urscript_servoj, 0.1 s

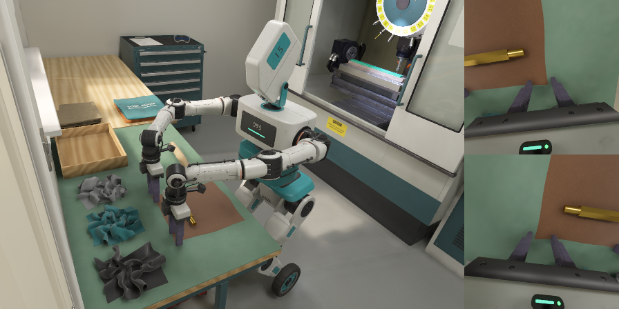R joints 93 18 -91 63 -87 90 -125, 579 -119 16, 0 2 -100, 18 98 2, 50. L joints 97 7 -106 38 108 -86 19, 628 123 16, 0 -2 -100, 19 98 -2, 51. Torso joints 229. Base. Camera 1052 808 837, -59 -62 -51, -75 65 8
servoj([1.6213, 0.3220, -1.5898, 1.0984, -1.5137, 1.5721, -2.1806]) # right
rq_move(154) # right
servoj([1.7004, 0.1243, -1.8576, 0.6706, 1.8822, -1.4973, 0.3249]) # left
rq_move(154) # left
set_torso([0.229])
set_base([0.000, 0.000, 0.0000])

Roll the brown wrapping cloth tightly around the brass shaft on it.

servoj([1.6148, 0.3221, -1.5922, 1.0984, -1.5169, 1.5654, -2.1809]) # right
rq_move(164) # right
servoj([1.6932, 0.1241, -1.8574, 0.6703, 1.8786, -1.4914, 0.3250]) # left
rq_move(166) # left
set_base([0.000, 0.000, 0.0001])
